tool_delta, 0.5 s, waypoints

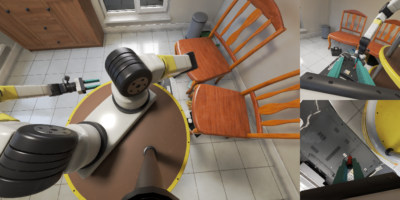R -11 991 453, 0 100 0, -44 0 -90, 16. L -394 669 398, 85 34 40, 43 0 -90, 40. Camera 1375, 0 93 36, 100 0 0

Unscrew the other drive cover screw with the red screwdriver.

R500500505500500486484 L500500499500500500500
